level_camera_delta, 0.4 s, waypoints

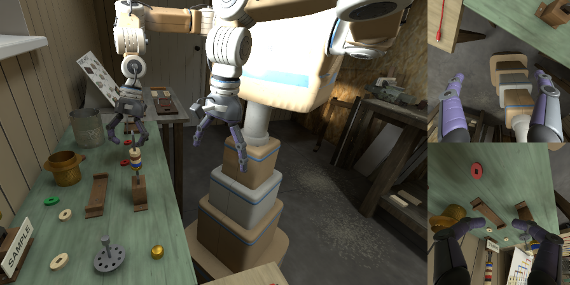R -247 343 564, -10 94 -32, 95 0 -30, 43, tips 0 -30 130, 0 30 131. L 31 264 431, 0 100 0, -75 0 67, 126, tips 0 75 146, 0 -74 147. Base. Camera 454, 4 48 88, 100 -8 0

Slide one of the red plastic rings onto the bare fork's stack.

R462594560500530500501i500501500 L500500500 B500500500
